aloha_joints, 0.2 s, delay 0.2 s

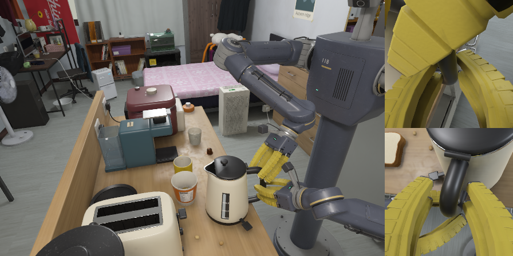R joints 101 -3 -112 112 -159 98 112, 547 133 164, 67 8 -74, -19 -94 -27, 43. L joints 29 47 -38 111 -100 63 -63, 526 134 92, 17 -87 -46, -98 -19 1, 19. Camera 975 605 723, -33 -79 -52, -91 41 -5
[0.505, 0.819, -0.660, 1.944, -1.751, 1.095, -1.108, 0.17, 1.757, -0.047, -1.958, 1.956, -2.779, 1.713, 1.950, 0.39]

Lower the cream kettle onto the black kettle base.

[0.496, 0.817, -0.654, 1.948, -1.751, 1.082, -1.111, 0.00, 1.762, -0.048, -1.963, 1.955, -2.773, 1.705, 1.956, 0.00]
